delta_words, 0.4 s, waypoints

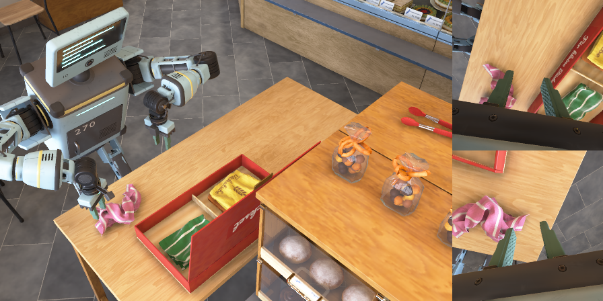R -480 1242 989, -1 100 0, -30 0 -95, 39. L -278 1192 1284, -1 100 0, 84 0 -54, 44. Base. Camera 1433, -1 69 72, 100 2 0

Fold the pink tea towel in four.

R right 1 L right 1 down 1 near 1 B437493499
